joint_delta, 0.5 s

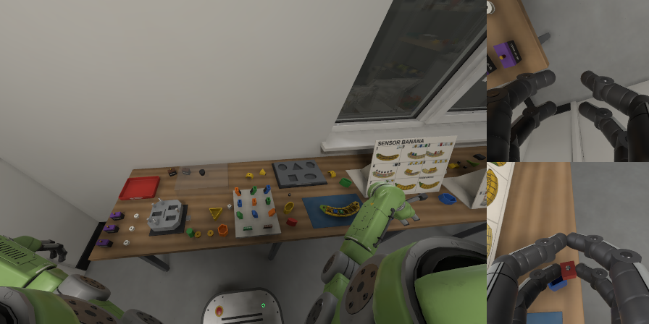R joints 49 -9 54 61 122 81 -68, 351 -704 114, -3 -77 -64, -100 4 0, 0, tips 18 -7 146, 18 6 146, -18 14 147, -18 -14 147. L joints 62 -3 75 42 115 153 31, 291 601 142, 0 0 -100, -93 38 0, 24, tips 18 20 147, 18 -20 147, -18 -20 146, -18 20 147. Torso joints 659. Base. Camera 111 -5 747, 69 -7 -73, -10 -100 0

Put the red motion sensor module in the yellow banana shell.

R500501499499501500500501t500502499i500497498m500494498r500507498 L500499501501499500500501t500500500i500500500m500500500r500500500 B500553500
